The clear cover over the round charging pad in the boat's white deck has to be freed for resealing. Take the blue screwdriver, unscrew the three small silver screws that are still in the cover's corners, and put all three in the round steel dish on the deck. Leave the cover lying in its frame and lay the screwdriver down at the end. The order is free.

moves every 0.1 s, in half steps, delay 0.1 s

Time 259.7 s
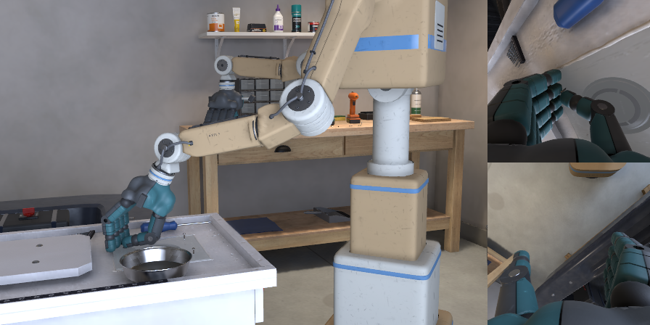C509 R489560750501600500452500412156t500404681i543593684m514593684r486593684l457593684e565493717 L430601567453588509587548485000t500497671i543476684m514476684r486476684l457476684e538520537

L504496504500498500500
hold
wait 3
L502494502
hold
L502492502
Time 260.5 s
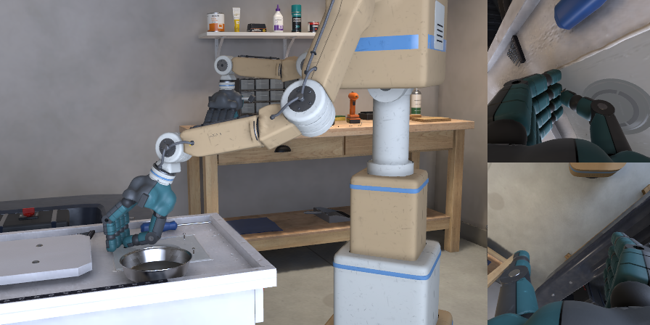C509 R489560750501600500452500412156t500404681i543593684m514593684r486593684l457593684e565493717 L430601567453588508587548486000t500497671i543476684m514476684r486476684l457476684e539520538

hold
hold
L502492502
hold
L502492502
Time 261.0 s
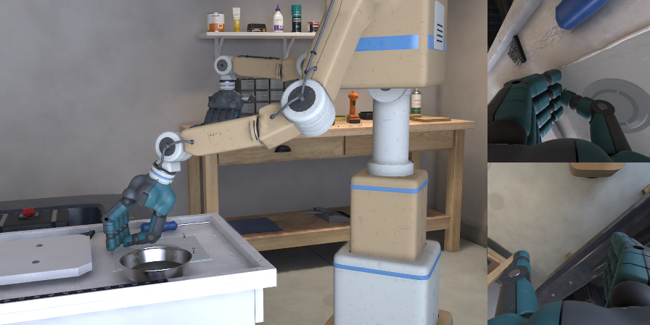C509 R489560750501600500452500412156t500404681i543593684m514593684r486593684l457593684e565493717 L430600567453588508587548486000t500497671i543476684m514476684r486476684l457476684e539520537

L504492500
L504490500
L502484498
L502476498
L502462500500500498500
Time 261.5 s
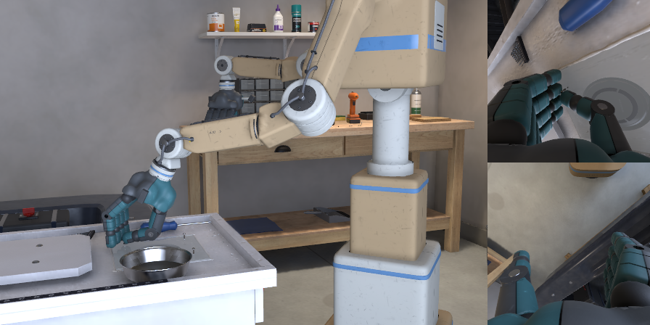C509 R489560750501600500452500412156t500404681i543593684m514593684r486593684l457593684e565493717 L430597567453588508587548486000t500497671i543476684m514476684r486476684l457476684e539520536

L502450502497500492500
L500448502497500484500
L500450500496500476500
L500456500495500470500
L500464500496500472500
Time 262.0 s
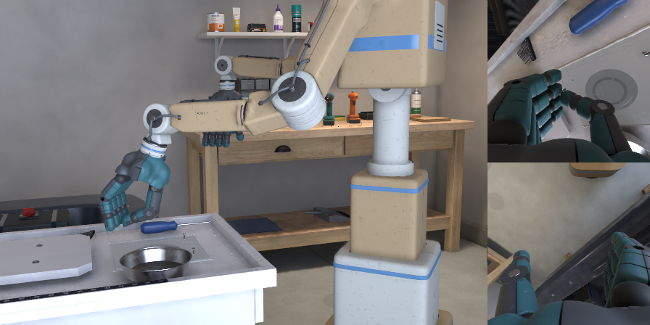C509 R489560750501600500452500412156t500404681i543593684m514593684r486593684l457593684e565493717 L430586567468595505593532485000t500497671i543476684m514476684r486476684l457476684e530515535

L500478502498500482500
hold
hold
hold
L518494474500500496500
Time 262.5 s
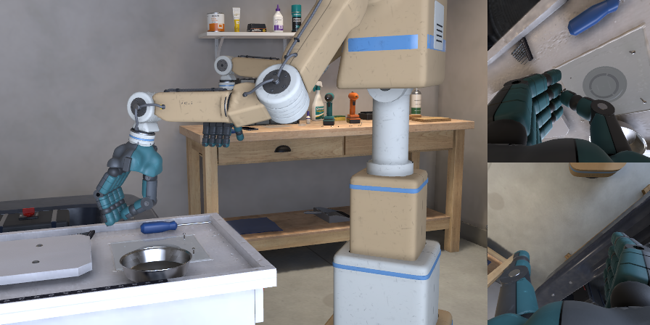C509 R489560750501600500452500412156t500404681i543593684m514593684r486593684l457593684e566493717 L430583567476597504596525484000t500497671i543476684m514476684r486476684l457476684e525512536

L533494447497500490500
L547494422497500488500
L554494407499500486500
L559494398499500484500
L557494401498500482500
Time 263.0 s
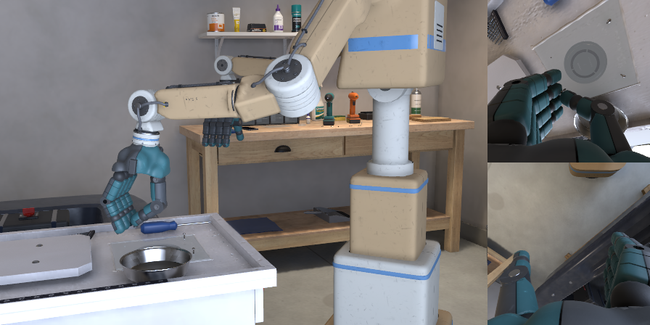C509 R489560750501600500452500412156t500404681i543593684m514593684r486593684l457593684e566493717 L443583546487599502598513484000t500497671i543476684m514476684r486476684l457476684e531506520

L557496401497498484500
L556502403497498488500
L551514415499500490500
L544528430499500490500
L530540457497500494500
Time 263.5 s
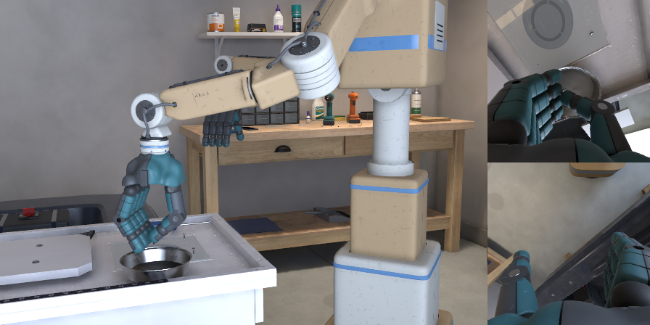C509 R489560750501600500452500412156t500404681i543593684m514593684r486593684l457593684e565493717 L456587521499600501599501484000t500497671i543476684m514476684r486476684l457476684e537498507

L516544480
L506528495
hold
hold
L504494502500500500500
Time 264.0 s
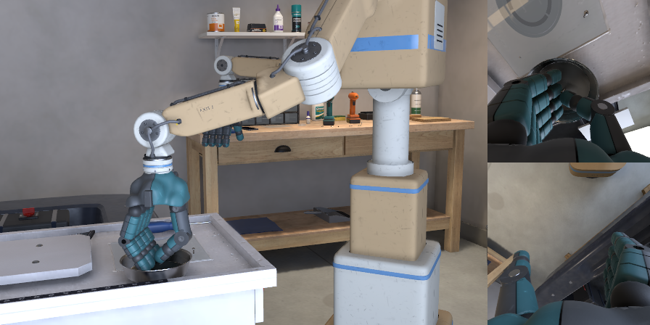C509 R489560750501600500452500412156t500404681i543593684m514593684r486593684l457593684e565493717 L458594518500600500599500484000t500497671i543476684m514476684r486476684l457476684e537501510

L504496500
hold
Lt500500499
L502498502i500502499m500502499r500502499l500502499
Li500503499m500503499
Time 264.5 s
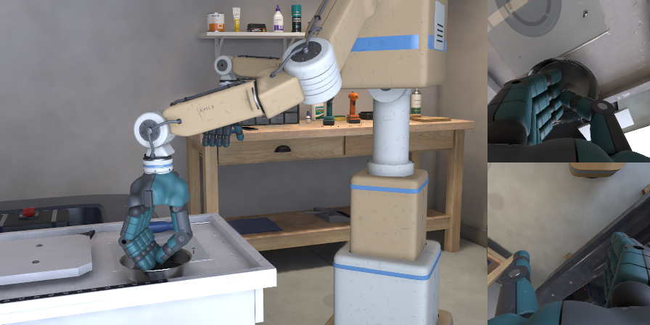C509 R489560750501600500452500412156t500404681i543593684m514593684r486593684l457593684e565493717 L458594518500600500599500484000t500497671i543476684m514476684r486476684l457476684e537501510

Li500503498m500503498r500503498l500503498
Li500503498m500503498r500503498l500503498
Lt500498500
hold
Lt500502501i500491500m500491500r500491500l500491500
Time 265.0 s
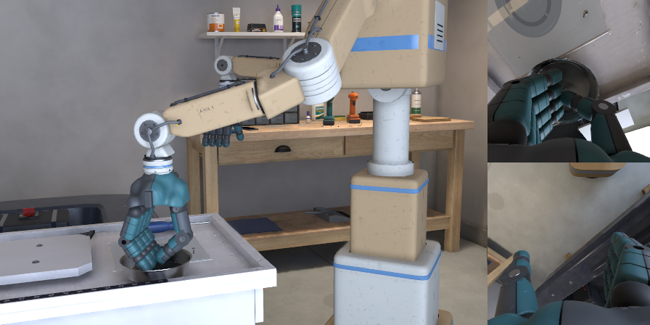C509 R489560750501600500452500412156t500404681i543593684m514593684r486593684l457593684e565493717 L458594518500600500599500484000t500498671i543478682m514478682r486478682l457478682e537501510

Lt500503502i500492500m500492500r500492500l500492500
Lt500501501i500490501m500490501r500490501l500490501
Lt500499500i500493501m500493501r500493501l500493501
Lt500498499i500496501m500496501r500496501l500496501
hold
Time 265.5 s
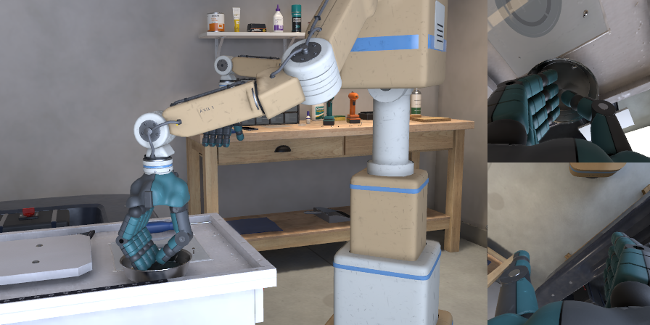C509 R489560750501600500452500412156t500404681i543593684m514593684r486593684l457593684e565493717 L458594518500600500599500484005t500499672i543467683m514467683r486467683l457467683e537501510

hold
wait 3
L504472504500494502500
L509450509500482504500
L518448522499462506500
L523460538499440508500
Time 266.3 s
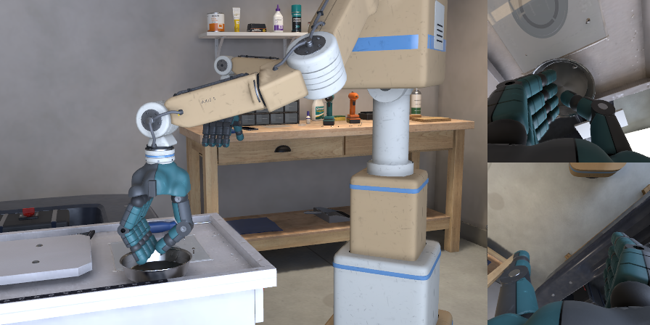C509 R489560750501600500452500412156t500404681i543593684m514593684r486593684l457593684e565493717 L460587521497600500600503499006t500498672i543466683m514466683r486466683l457466683e540497505

L526474550499424510500
L529486558497416512500
L532494567493414515500
L533498577489412515500
L536502587483412514500
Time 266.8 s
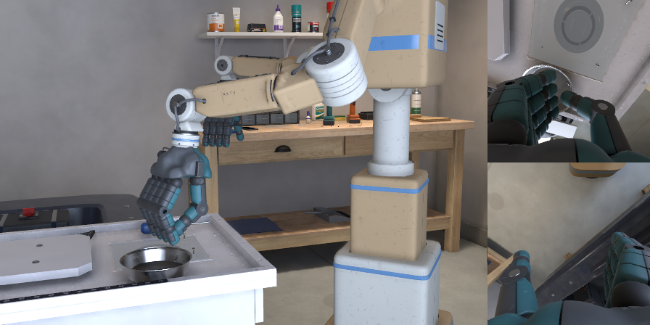C509 R489560750501600500452500412156t500404681i543593684m514593684r486593684l457593684e565493717 L466583535488599490576515563006t500498672i543466683m514466683r486466683l457466683e548502505

L536508591479414512500
L531522584473424510500
L526540570469438509500
L518554549470460507500
L512556527474482502500
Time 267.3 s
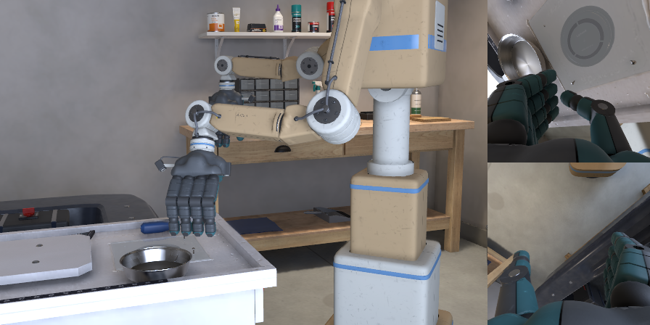C509 R489560750501600500452500412156t500404681i543593684m514593684r486593684l457593684e565493717 L474592556494591458513542590005t500498672i543466683m514466683r486466683l457466683e552528546

L507536509484494501500
L504512504
L504500500
hold
hold
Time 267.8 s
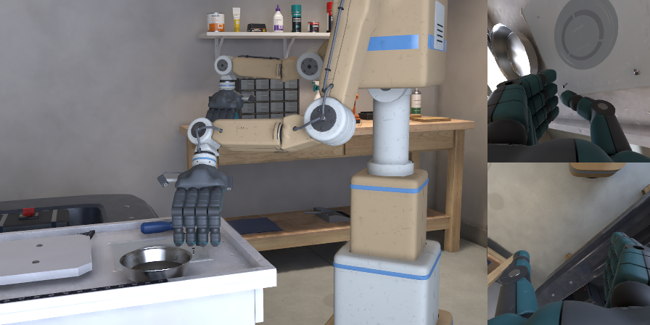C509 R489560750501600500452500412156t500404681i543593684m514593684r486593684l457593684e565493717 L475597557495588452510548587005t500498672i543466683m514466683r486466683l457466683e553529552

hold
L500498502
L500498504
L501500506
L502504504
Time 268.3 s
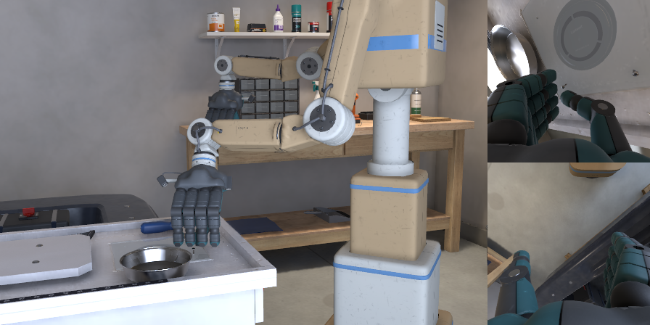C509 R489560750501600500452500412156t500404681i543593684m514593684r486593684l457593684e565493717 L474598558494588452510548587005t500498672i543466683m514466683r486466683l457466683e552529553

L502506500
L502506500
L502504500
L504504498
L504506498
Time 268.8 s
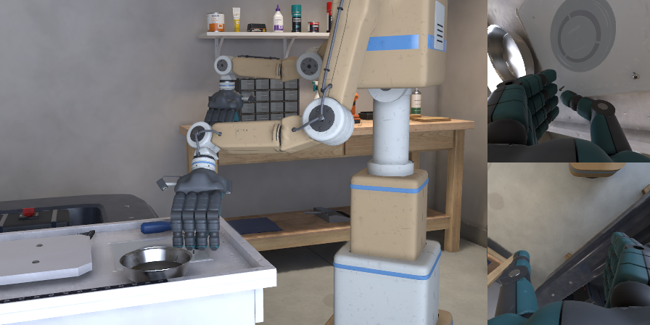C509 R489560750501600500452500412156t500404681i543593684m514593684r486593684l457593684e565493717 L474600557494588452510548587005t500498672i543466683m514466683r486466683l457466683e552529554

L504506498
L502504500
L502504502
L502506502
L502494500
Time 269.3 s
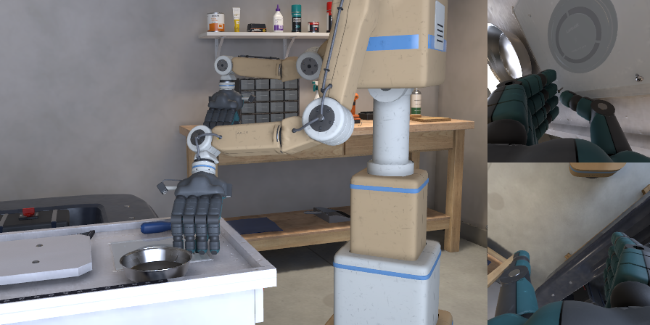C509 R489560750501600500452500412156t500404681i543593684m514593684r486593684l457593684e565493717 L474602557494588452510548587004t500496671i543466683m514466683r486466683l457466683e552529554

hold
Lt500502501
Lt500501501
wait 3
L502494500
L502494498500498500500
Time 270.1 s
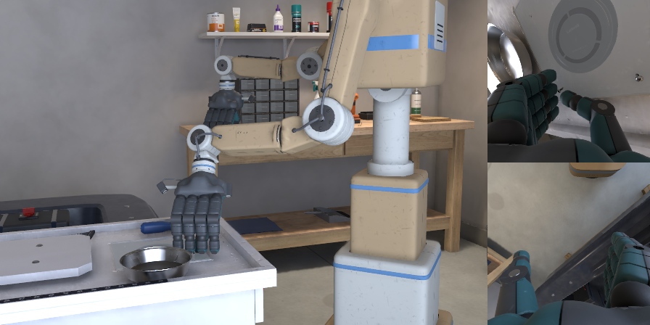C509 R489560750501600500452500412156t500404681i543593684m514593684r486593684l457593684e565493717 L474601557494588452510548587005t500497671i543466683m514466683r486466683l457466683e552529554

L501496494500496500500
L502498496500494500500
hold
L502496500500498500500t500500499
hold
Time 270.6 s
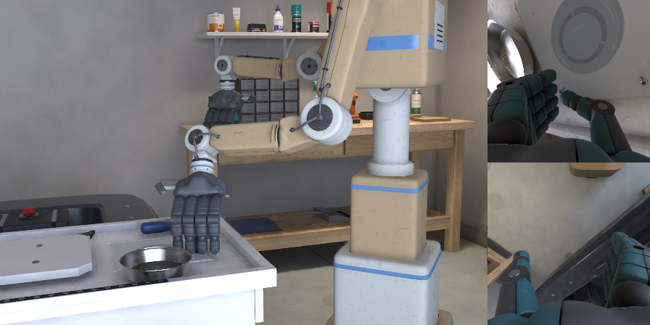C509 R489560750501600500452500412156t500404681i543593684m514593684r486593684l457593684e565493717 L474601556496588452507548587005t500497672i543466683m514466683r486466683l457466683e551529553

hold
hold
L502496502i500502501m500502501r500502501l500502501
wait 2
Li500502500m500502500r500502500l500502500
Li500503500m500503500r500503500l500503500
Lt500500501
Li500503500m500503500r500503500l500503500
Li500503500m500503500r500503500l500503500
Li500503500m500503500r500503500l500503500
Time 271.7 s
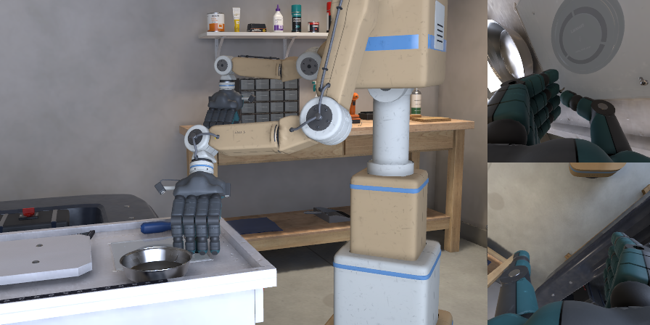C509 R489560750501600500452500412156t500404681i543593684m514593684r486593684l457593684e565493717 L474601556496588452507548587000t500497671i543471684m514471684r486471684l457471684e551529553

Li500504499m500504499r500504499l500504499
Li500504499m500504499r500504499l500504499
Li500504499m500504499r500504499l500504499
Lt500500499i500504499m500504499r500504499l500504499
L502496502500496500500
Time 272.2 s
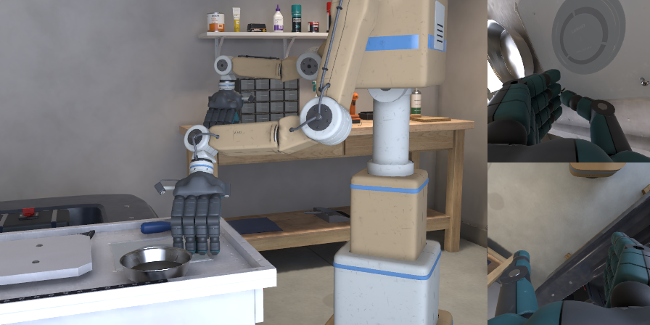C509 R489560750501600500452500412156t500404681i543593684m514593684r486593684l457593684e565493717 L474601556496588452507548587000t500497671i543474684m514474684r486474684l457474684e550529553

L502496504500490500500t500499499i500504499m500504499r500504499l500504499
L501496506500488500500
L500496504500486500500
L502496504500486500500
L501496506500486500500
